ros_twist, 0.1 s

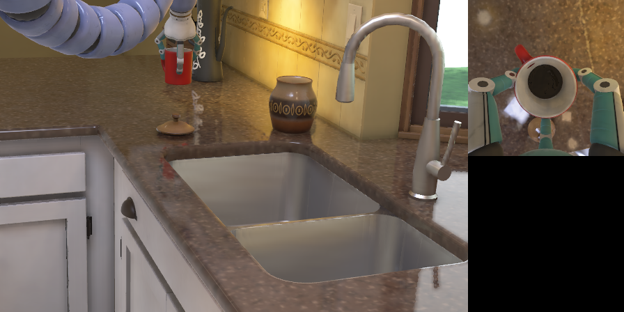R 991 -53 389, 37 21 -91, 7 -98 -20, 75, tips 0 -47 146, 39 24 146, -37 21 146. Camera -946 -1095 798, 87 39 -30, 42 -91 4

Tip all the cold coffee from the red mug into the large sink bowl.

twist: {linear: {x: 0.000, y: -0.001, z: 0.000}, angular: {x: 0.00, y: 0.00, z: 0.00}}
gripper: {position: 0.060}
thumb: {thumb_x: 0.000, thumb_y: 0.000, thumb_z: 0.000}
index: {index_x: 0.000, index_y: 0.000, index_z: 0.000}
middle: {middle_x: 0.002, middle_y: 0.010, middle_z: 0.000}
